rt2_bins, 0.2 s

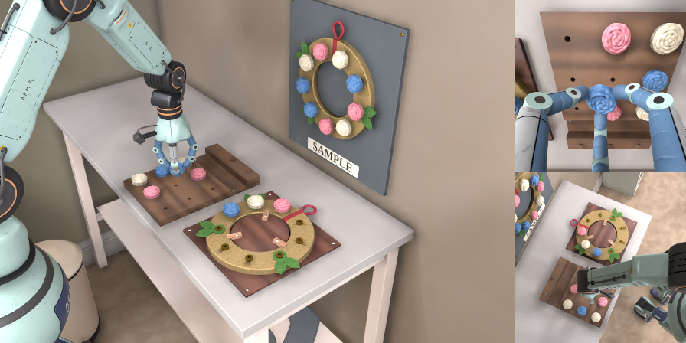R 345 285 73, 1 0 -100, 17 99 0, 35, tips 0 -25 146, 22 13 146, -22 13 146. Base. Camera 253 -860 790, 22 81 -55, 96 -27 -2

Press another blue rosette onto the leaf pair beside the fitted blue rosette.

0 137 99 130 128 128 128 220 128 128 128 128 128 128 128 128 128 128 128 128
